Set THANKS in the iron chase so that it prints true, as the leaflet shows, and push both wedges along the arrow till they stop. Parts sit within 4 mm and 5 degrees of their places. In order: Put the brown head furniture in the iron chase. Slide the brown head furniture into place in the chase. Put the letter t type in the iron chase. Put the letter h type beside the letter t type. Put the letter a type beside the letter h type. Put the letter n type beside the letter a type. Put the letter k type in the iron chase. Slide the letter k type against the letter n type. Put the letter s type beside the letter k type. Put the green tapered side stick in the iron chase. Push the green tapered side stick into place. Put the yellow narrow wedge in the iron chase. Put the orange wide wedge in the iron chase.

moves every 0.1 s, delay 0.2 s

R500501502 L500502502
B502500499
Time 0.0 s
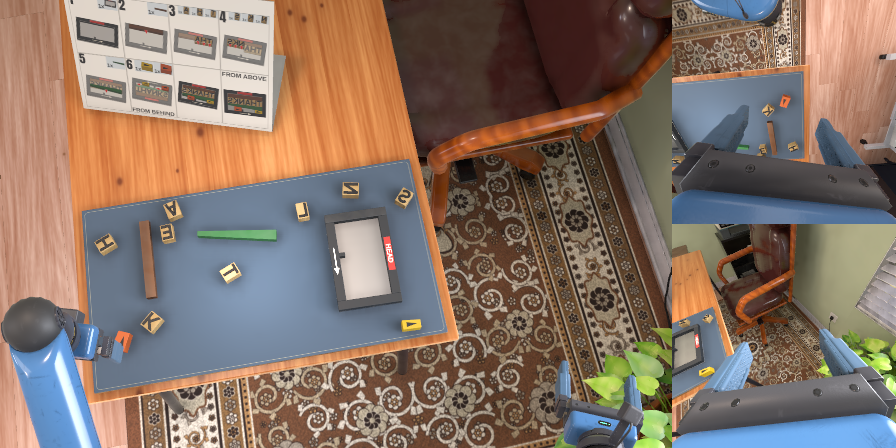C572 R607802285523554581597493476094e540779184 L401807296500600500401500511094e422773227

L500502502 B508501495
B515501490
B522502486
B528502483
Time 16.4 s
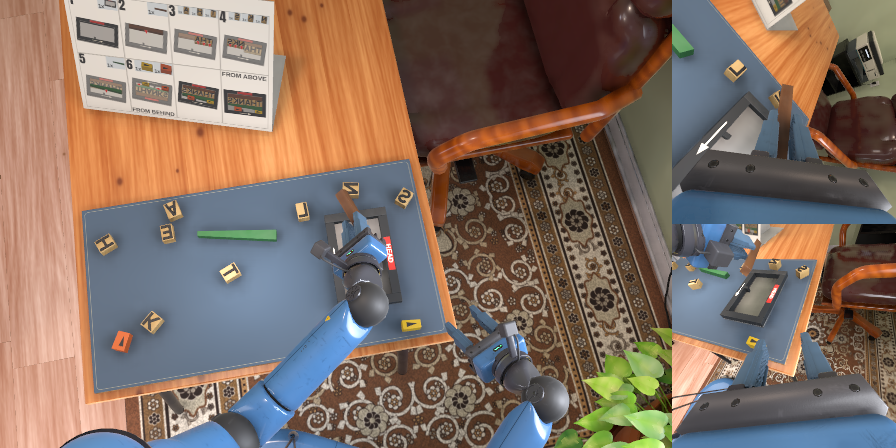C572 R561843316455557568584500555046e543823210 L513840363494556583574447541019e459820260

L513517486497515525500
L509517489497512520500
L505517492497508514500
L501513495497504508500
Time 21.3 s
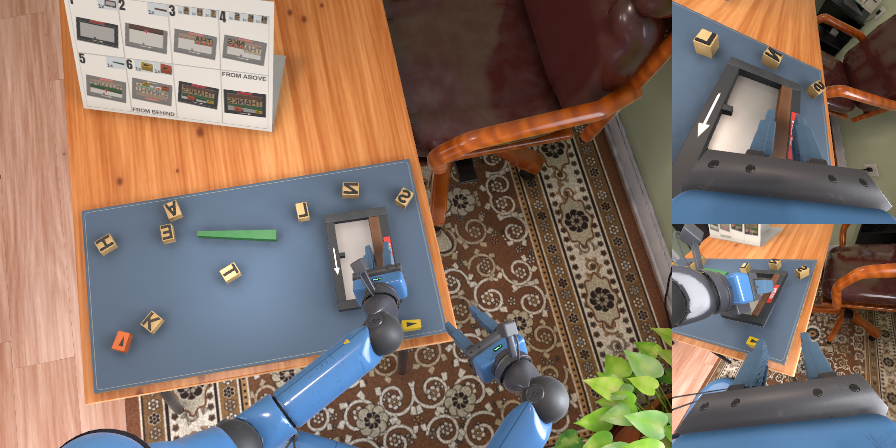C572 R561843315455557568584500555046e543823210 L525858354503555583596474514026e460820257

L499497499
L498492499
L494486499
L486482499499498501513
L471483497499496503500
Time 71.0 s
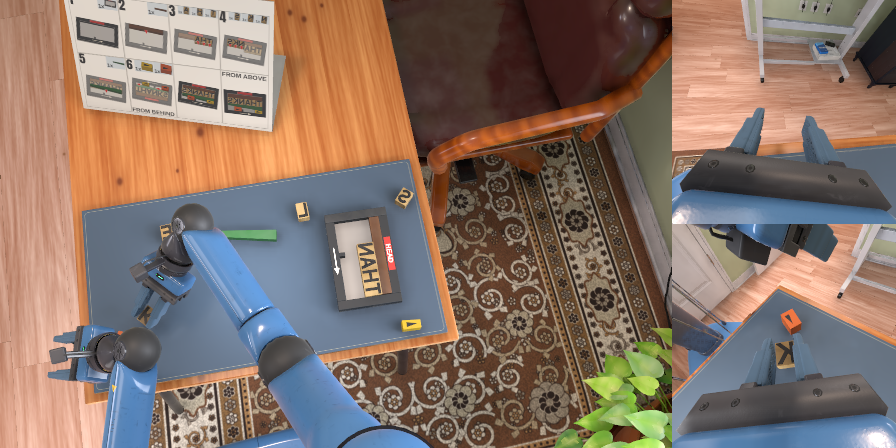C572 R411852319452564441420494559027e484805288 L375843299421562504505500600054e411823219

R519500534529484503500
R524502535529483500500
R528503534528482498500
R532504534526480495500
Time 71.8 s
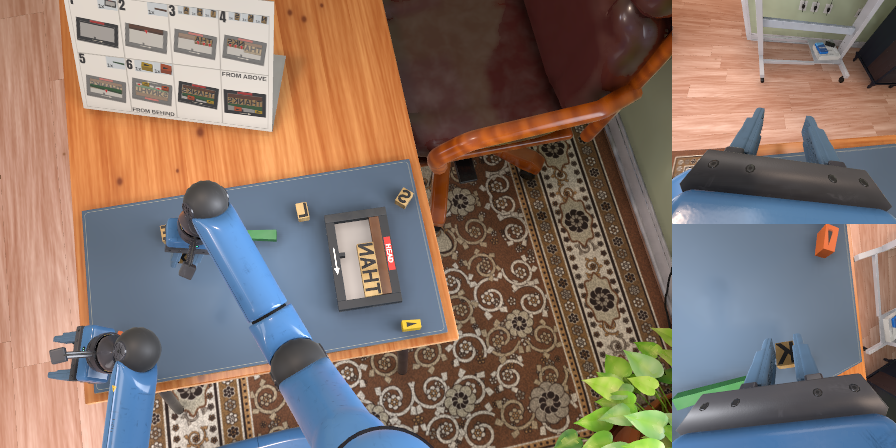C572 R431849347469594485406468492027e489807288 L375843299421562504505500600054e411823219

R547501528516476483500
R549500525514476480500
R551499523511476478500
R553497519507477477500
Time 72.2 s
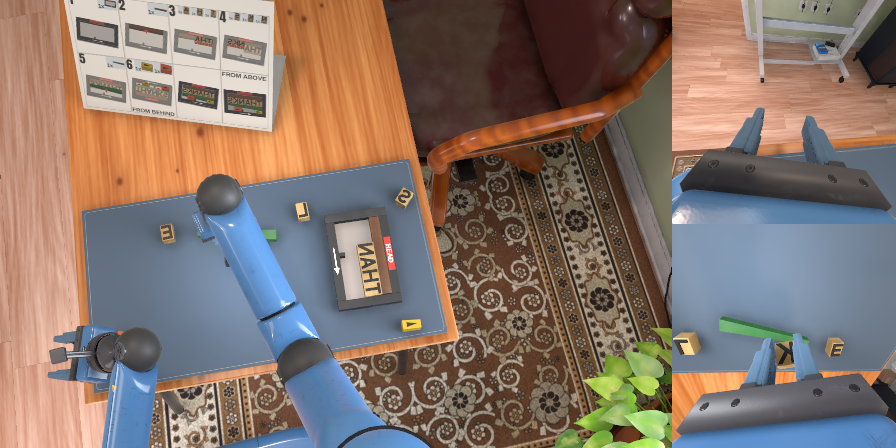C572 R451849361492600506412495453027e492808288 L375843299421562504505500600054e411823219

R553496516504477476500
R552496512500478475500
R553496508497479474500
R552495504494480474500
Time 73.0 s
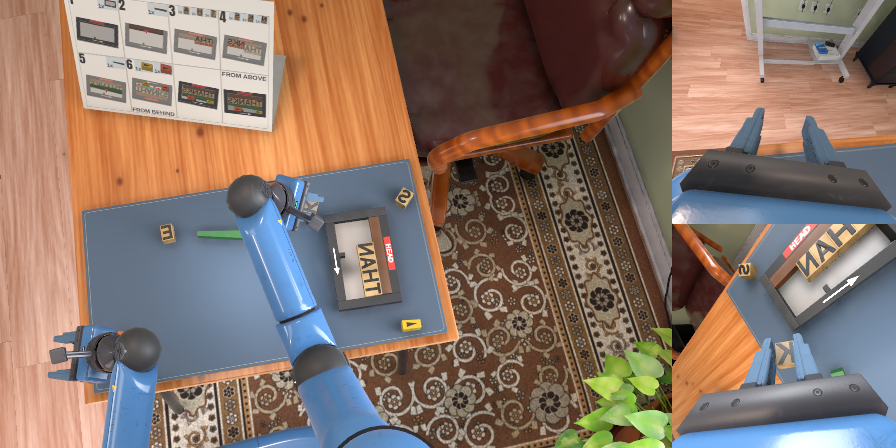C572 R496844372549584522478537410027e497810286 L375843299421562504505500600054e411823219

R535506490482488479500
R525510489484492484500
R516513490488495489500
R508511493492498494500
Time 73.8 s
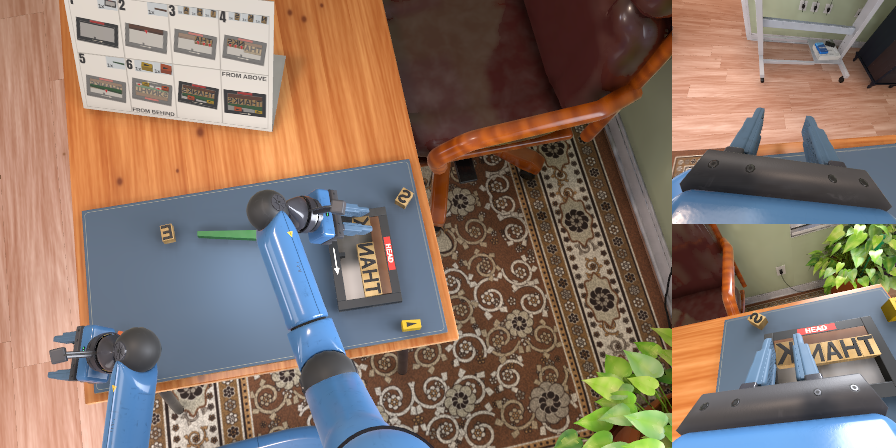C572 R519849366578562512515500401027e500812283 L375843299421562504505500600054e411823219

hold
hold
R500508500
R500514500
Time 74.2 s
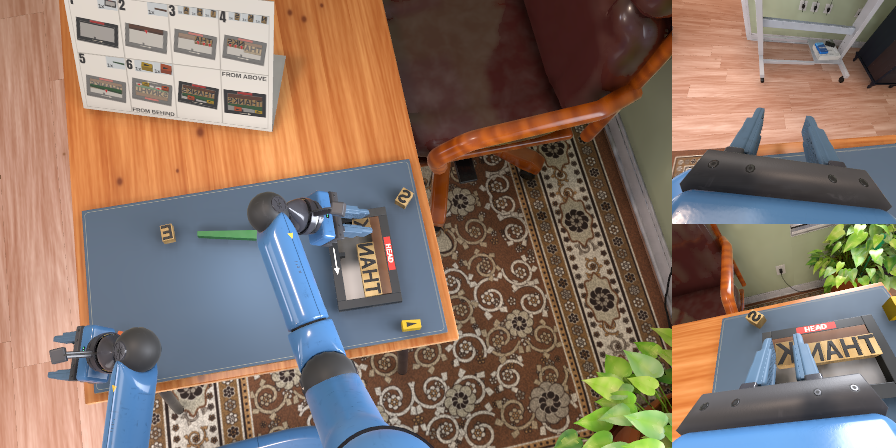C572 R519850365578562512515500401027e500812283 L375843299421562504505500600054e411823219

R500515500
R499514500500501500500
R500511500
R501507500
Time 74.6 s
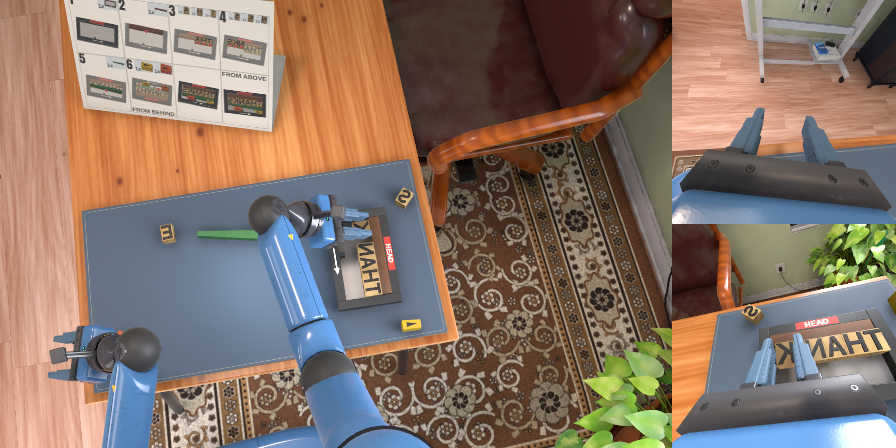C572 R519854365578562512514500401027e500812284 L375843299421562504505500600054e411823219

R502503500
R502502500
R502502500
hold
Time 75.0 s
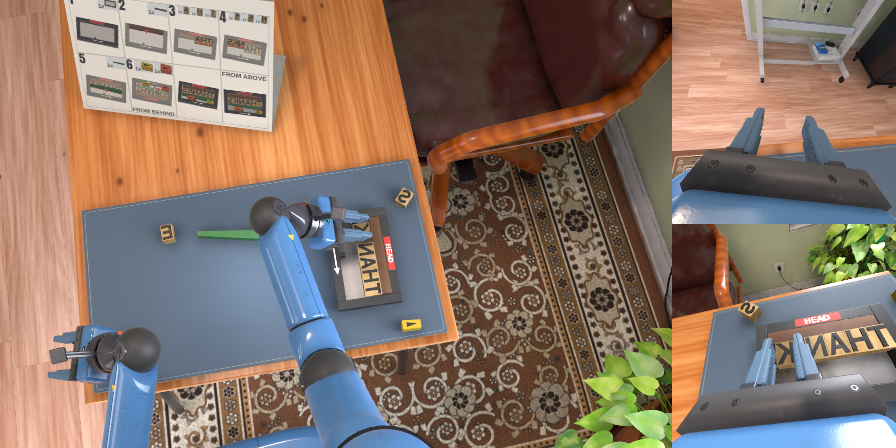C572 R519857365578562511514500401027e500812284 L375843299421562504505500600054e411823219

hold
R501502500500500500510
R501502500500500500507
hold
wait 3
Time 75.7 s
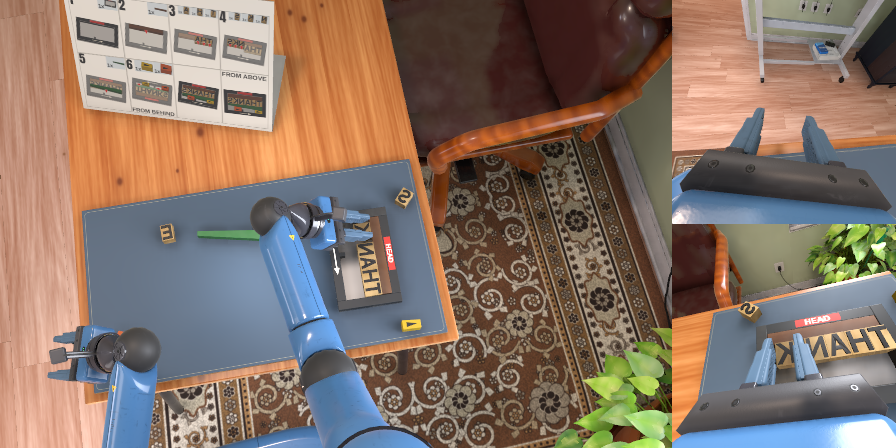C572 R520857365578562511514500401028e500812284 L375843299421562504505500600054e410823219

R500500501499500500500
R499499501493500499500
R499499501488500498500
R500499502487500498500
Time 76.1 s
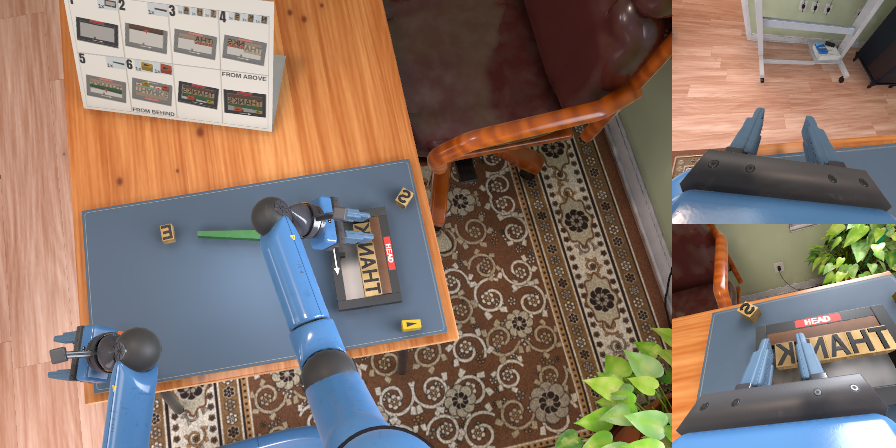C572 R520858365578562511514500401034e500812284 L375843299421562504505500600054e411823219

R500499500488500498500
R501500497493500499500
R502501493
R502501491
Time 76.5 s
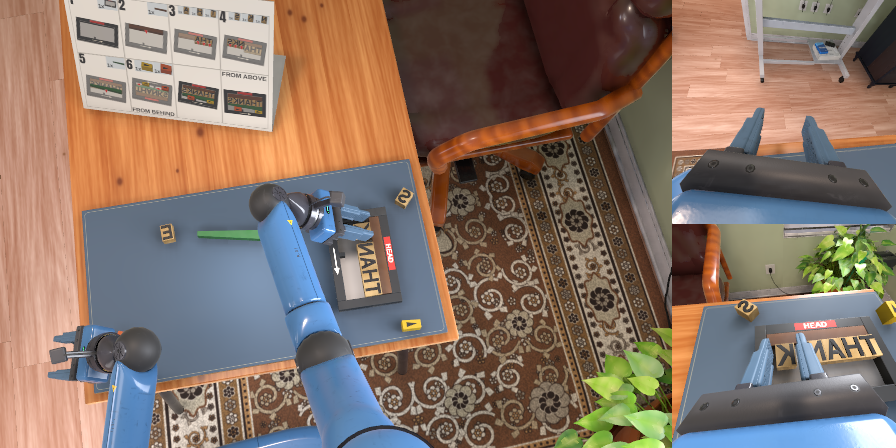C572 R520856366580560499513481403034e498807292 L375843299421562504505500600054e411823219

R502502492
R501501495
R501501497
R500502500
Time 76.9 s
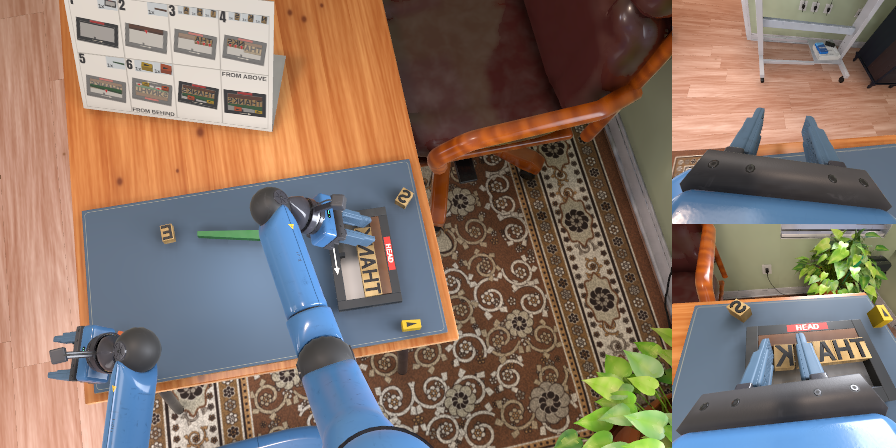C572 R521856362580560498513480403034e499809289 L375843299421562504505500600054e411823219

R499502503
R499501503
hold
hold
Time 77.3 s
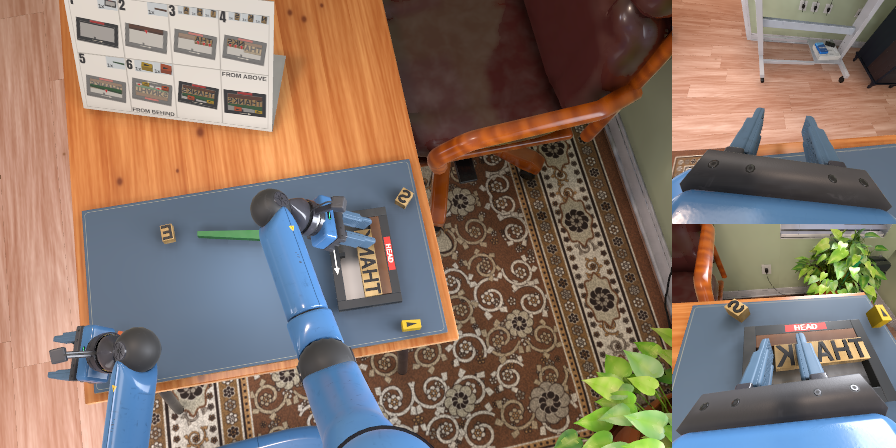C572 R521857362580560498513479403034e499809289 L375843299421562504505500600054e411823219

R500496501
R500491501500500501500
R500486504504501503500
R499483508510504505509
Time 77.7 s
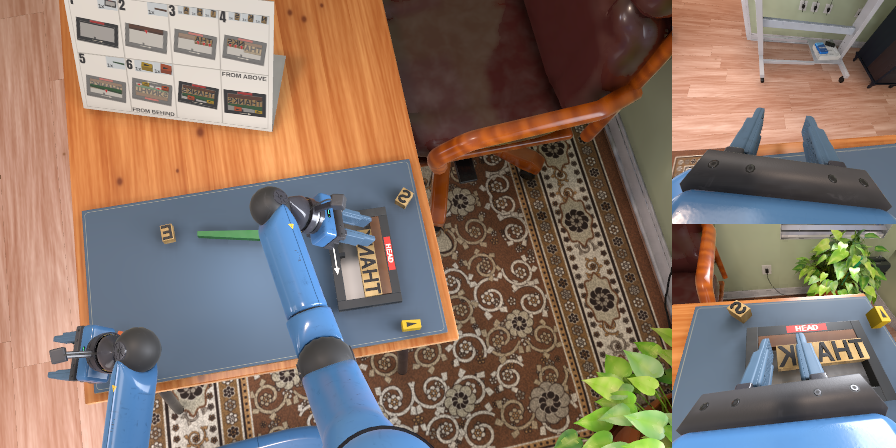C572 R520856363580560498513479403034e499809289 L375843299421562504505500600054e411823219

R500487512516510510500
R502494514521515514518
R503499514521519516500
R503503512520520516500
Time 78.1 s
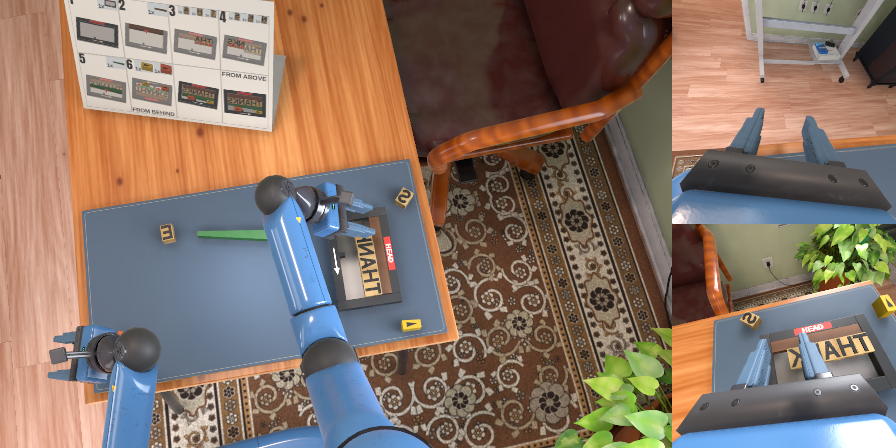C572 R520849367572569502504499400048e501810288 L375843299421562504505500600054e411823219

R503505512519521516500
R503506510517522517500
R503505510516523517500
R503506510515524517500
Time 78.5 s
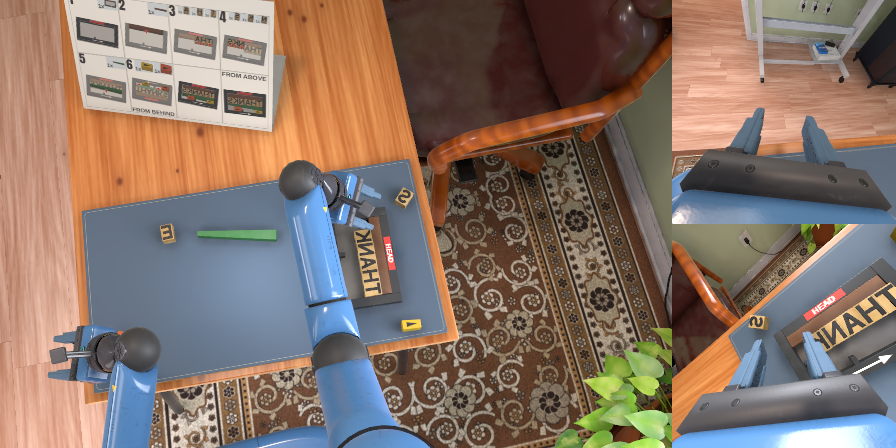C572 R522850372555584505470525408052e505809290 L375843299421562504505500600054e411823219

R502505509514525517500
R502505509512525517500
R502505508511526517500
R501504508510526518500
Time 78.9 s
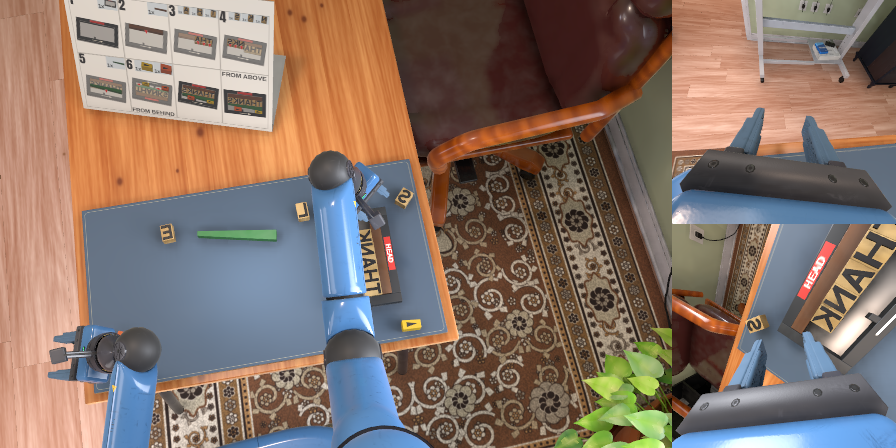C572 R523852376534594509432531434052e510809292 L375843299421562504505500600054e411823219

R501502508508526518500
R501501507507526518500
R502501507506527518500
R502501507505527518500
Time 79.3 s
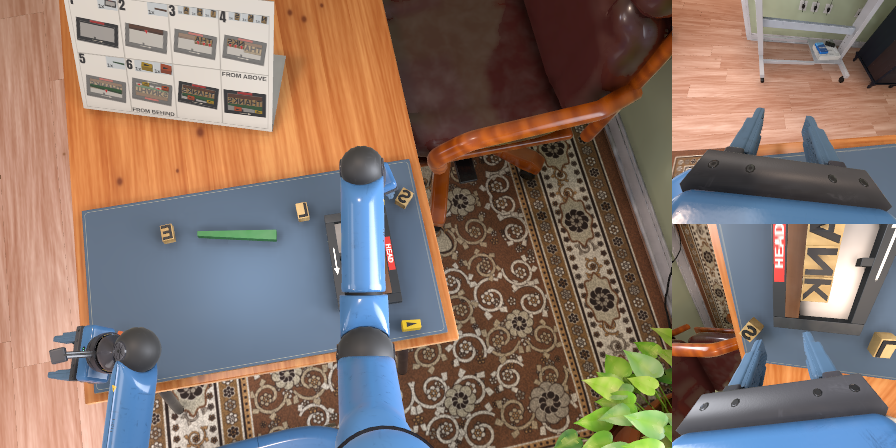C572 R524853380512598513406516470052e515808293 L375843299421562504505500600054e410823219

R502500506503527518500
R502499506502527518500
R503498506501527519500
R503498505500526519500
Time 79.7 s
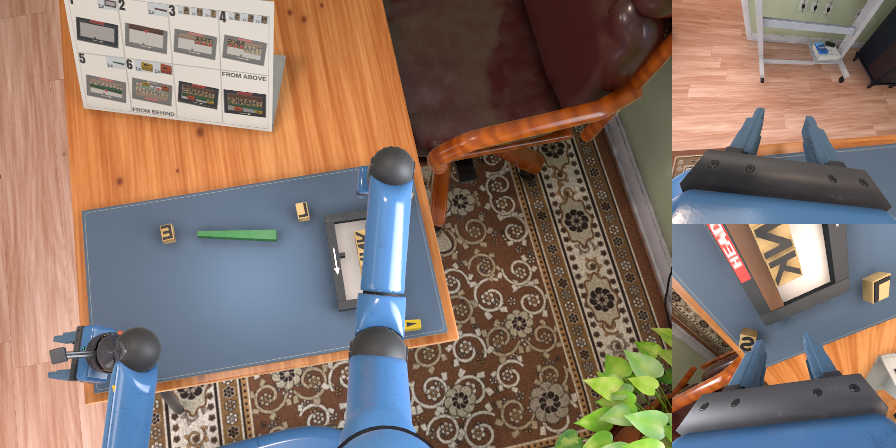C572 R524852382492598519401489512052e520808293 L375843299421562504505500600054e411823219

R504497504499526519500
R504496504497526520500
R504496504496526521500
R505495504496526521500
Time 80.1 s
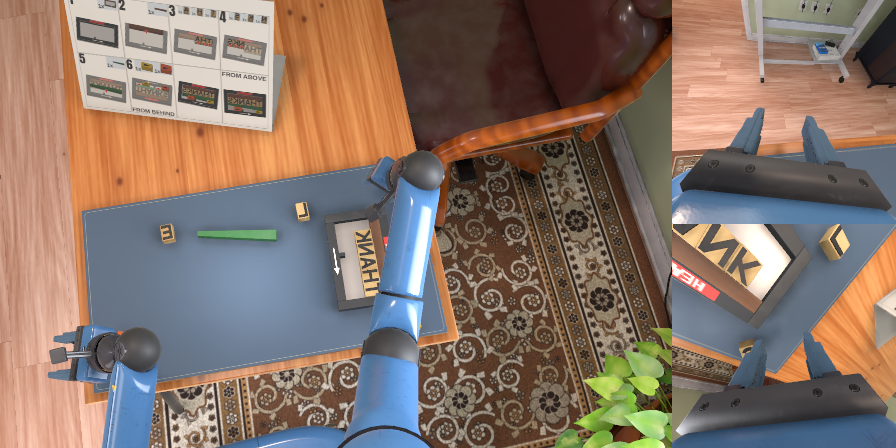C572 R526851385472593525421463549052e525808292 L375843299421562504505500600054e411823219

R506495503495525520500
R507495503494524521500
R508495503493523522500
R509495502491523522500
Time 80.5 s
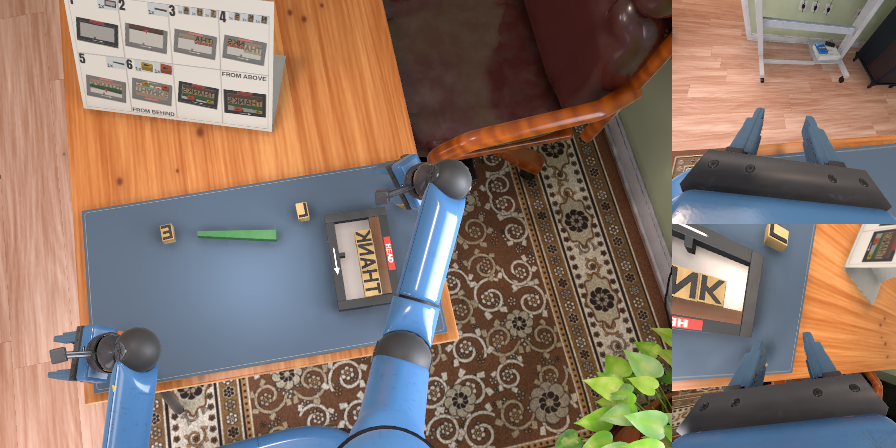C572 R528848386456583533461449576052e530808291 L375843299421562504505500600054e411823219

R509495501490522522500
R510497501490522522500
R510498500489521522500
R510500499488520523500
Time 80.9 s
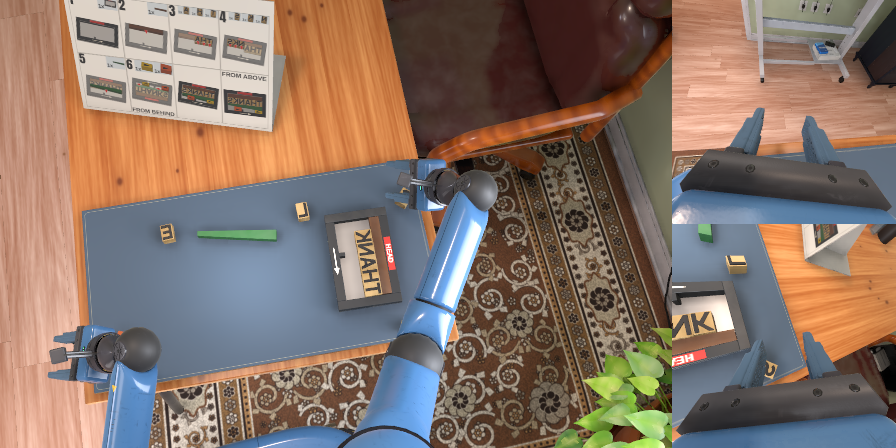C572 R532846387442571541507455589052e535808290 L375843299421562504505500600054e411823219

R510503498488518522500
R509508497488515520500
R506511496488512516500
R504513496490508511500
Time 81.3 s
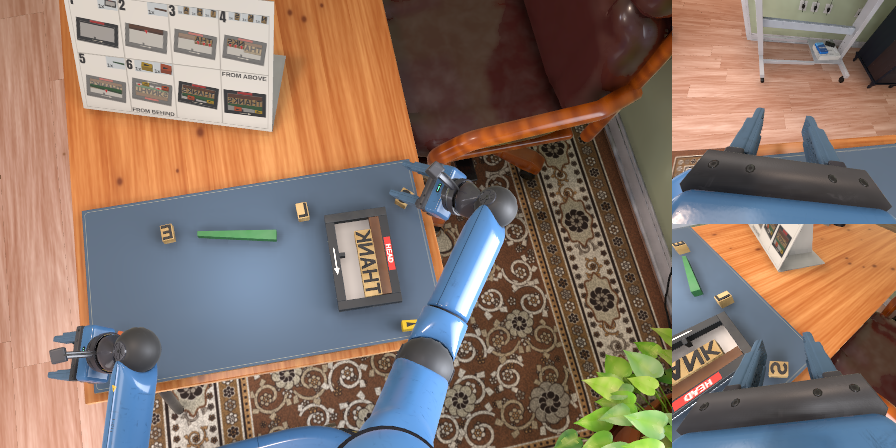C572 R536846386433558547545481587052e539808288 L375843299421562504505500600054e411823219

R501512496494503506500
R499508497497501503500
R499506499
R500506500
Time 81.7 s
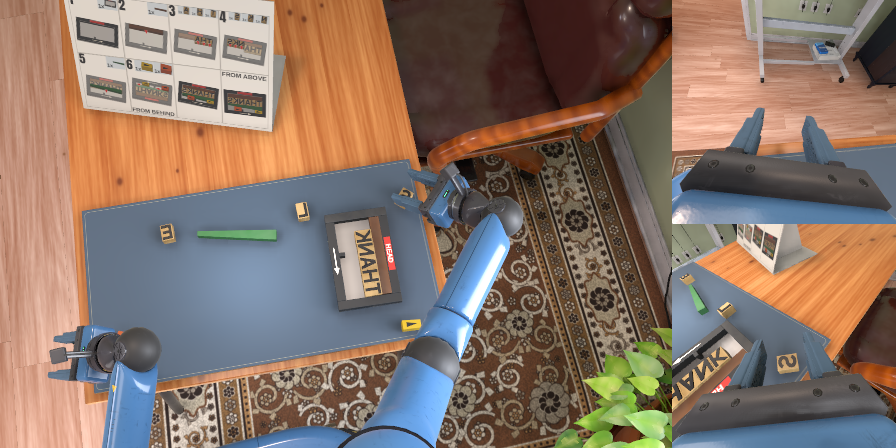C572 R538850385429553547555499584052e541807288 L375843299421562504505500600054e411823219

hold
hold
hold
R501507500
R501513499500499500500
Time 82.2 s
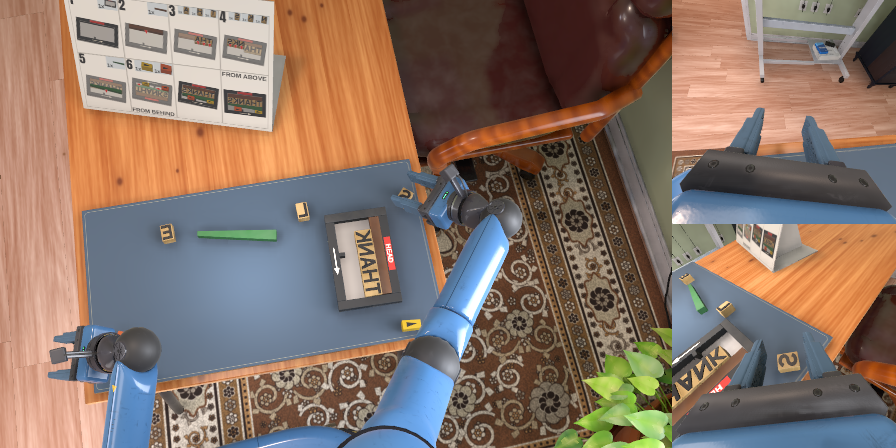C572 R538852385429553547555500583052e541807288 L375843299421562504505500600054e411823219

R501516500
R501516500
R500511500
R500505501
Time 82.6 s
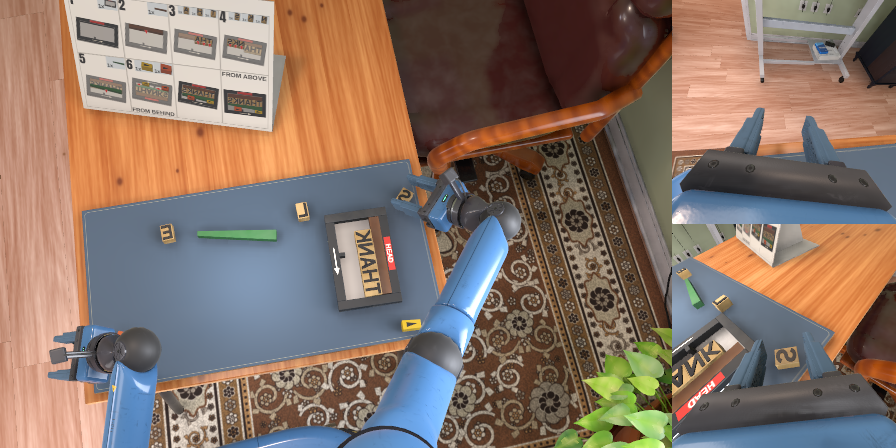C572 R538857384429553546554500584052e542805290 L375843299421562504505500600054e411823219

R500503500
R500502500
R500501500500500500477
hold
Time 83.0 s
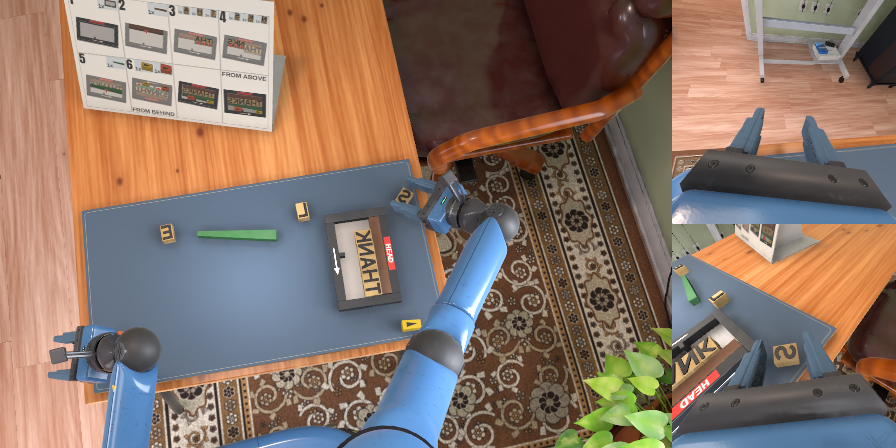C572 R538859384429553546554500584052e542805291 L375843299421562504505500600054e411823219

hold
hold
hold
hold
hold
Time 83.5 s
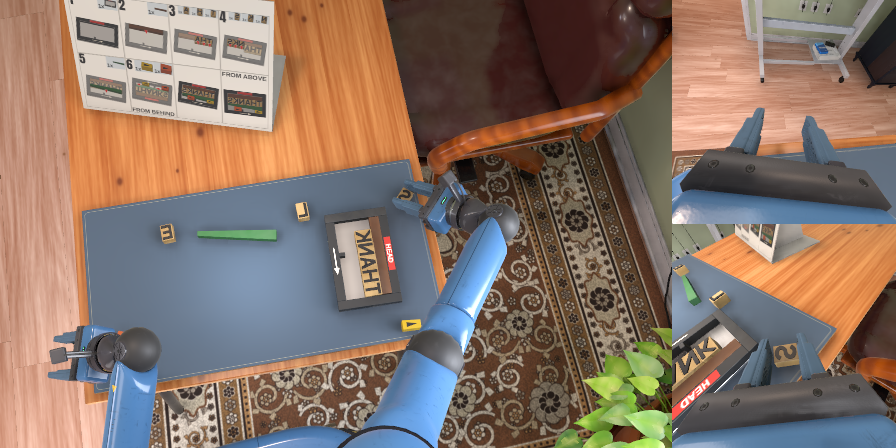C572 R538859384429553546554500584034e542805291 L375843299421562504505500600054e411823219

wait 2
R501497501
R501492500
R499484500
R497479499500503500500
R492481496500508500500
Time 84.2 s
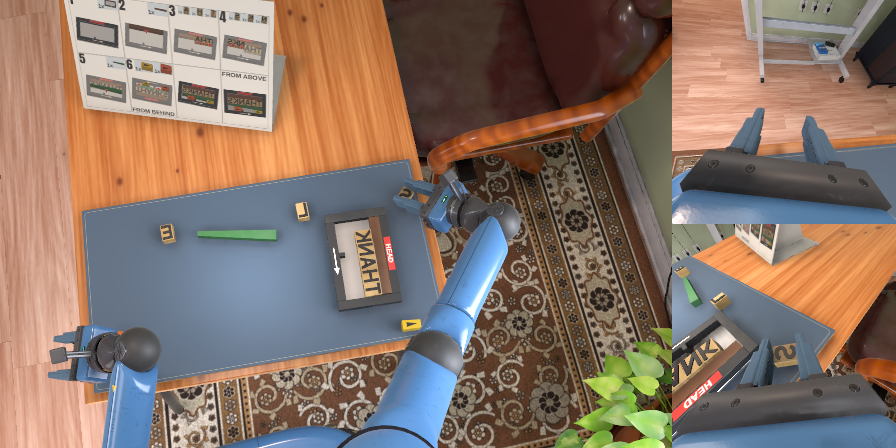C572 R538857384429553546555500584033e542805290 L375843299421562504505500600054e411823219

R486484493500514500500
R481488490500520500500
R478491487500523501500
R476495485501526501500
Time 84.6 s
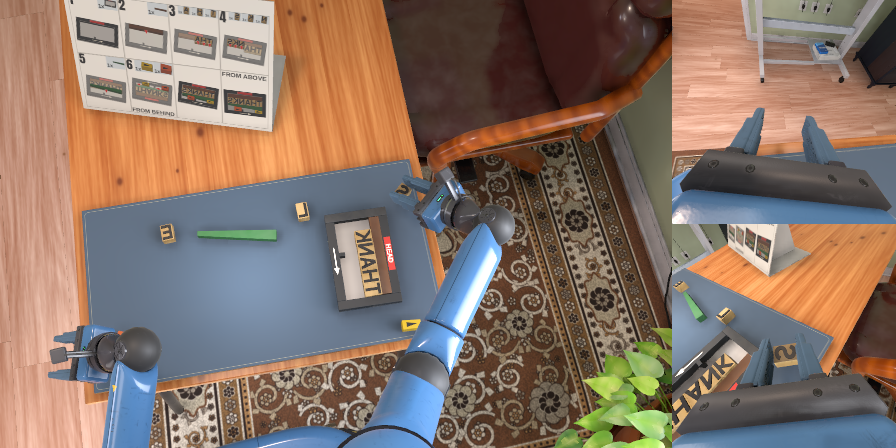C572 R535848383435554554564500577033e535813280 L375843299421562504505500600054e411823219

R475498484501529500500
R475502484500529500500
R477505484500526500500
R483508488501519501500
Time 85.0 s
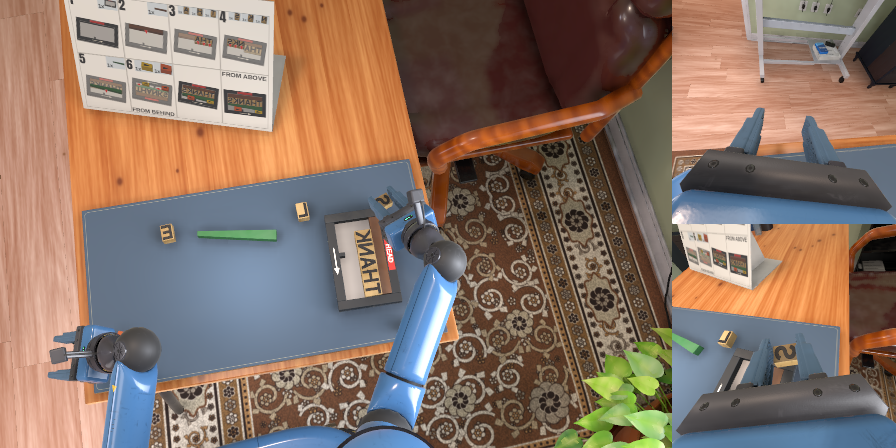C572 R524845377461554575589500546033e521822258 L375843299421562504505500600054e411823219

R489509492501512501500
R494509495500507500500
R497507498500504500500
R499507499
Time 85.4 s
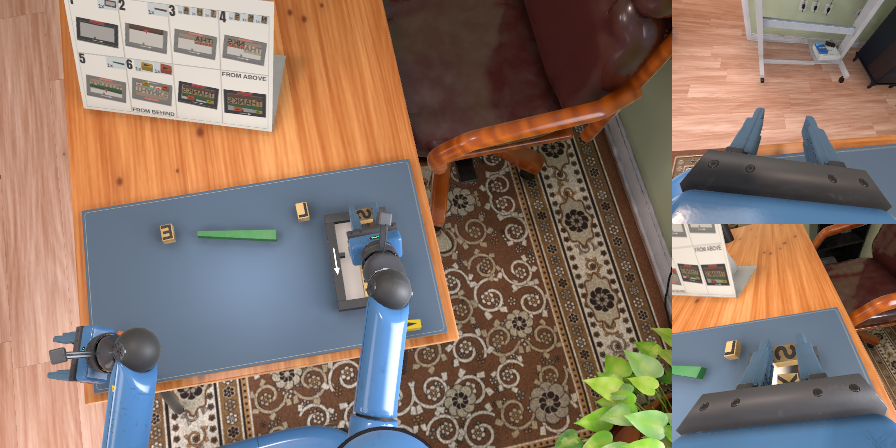C572 R517848371485553583598500518033e515823243 L375843299421562504505500600054e411823219

R500506500
R500504500
hold
hold
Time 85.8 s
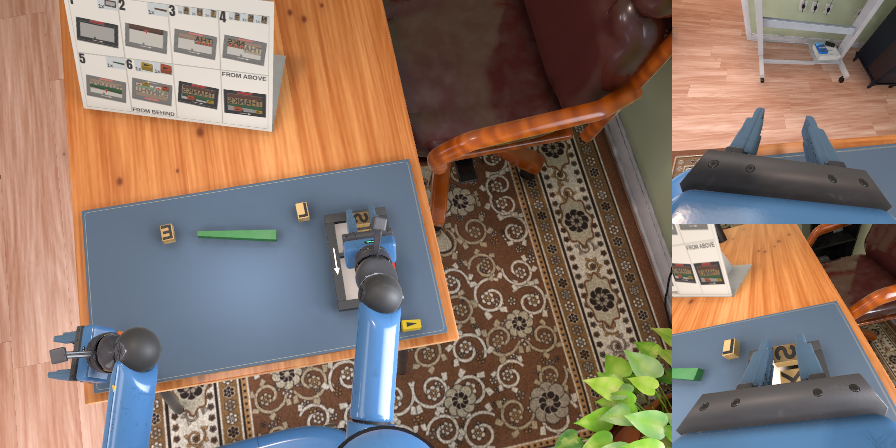C572 R516850371488553584599500514033e515823242 L375843299421562504505500600054e411823219

hold
R500504500
R500507499
R500506499
R500504499
